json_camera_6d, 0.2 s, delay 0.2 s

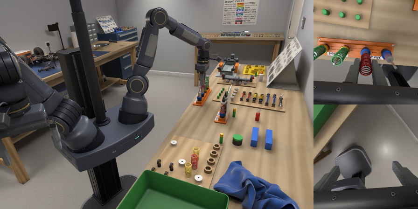R -321 124 543, 8 89 46, -91 25 -32, 110. L 280 -137 1262, 7 89 45, -44 44 -79, 24. Base. Camera 589, -7 -89 -45
{"right": {"position": [-0.321, 0.124, 0.543], "rotation": [0.400, 0.393, -0.828, -0.913, 0.245, -0.325], "gripper": 0.110}, "left": {"position": [0.280, -0.137, 1.262], "rotation": [0.897, 0.140, -0.418, -0.435, 0.435, -0.788], "gripper": 0.024}, "base": [0.000, 0.000, 0.000]}

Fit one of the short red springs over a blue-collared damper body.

{"right": {"position": [-0.321, 0.124, 0.543], "rotation": [0.400, 0.393, -0.828, -0.913, 0.246, -0.325], "gripper": 0.110}, "left": {"position": [0.281, -0.113, 1.274], "rotation": [0.897, 0.140, -0.418, -0.435, 0.435, -0.788], "gripper": 0.018}, "base": [0.000, 0.000, 0.000]}
